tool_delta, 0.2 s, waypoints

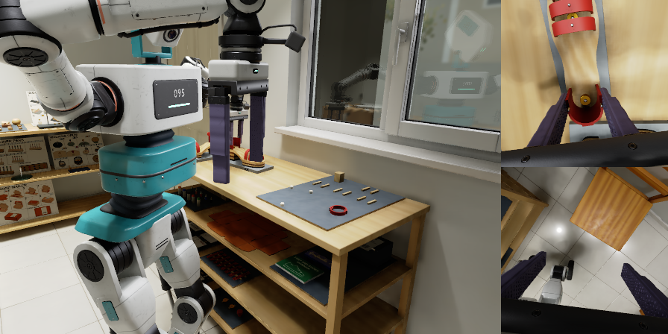R -15 153 547, 0 100 0, -39 0 -92, 128. L -75 358 1698, -4 100 4, -70 0 -72, 52. Base. Camera 472, 0 28 96, 100 -1 0

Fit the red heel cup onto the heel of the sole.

R500499500500500500500 L501500502500500500490 B500500500
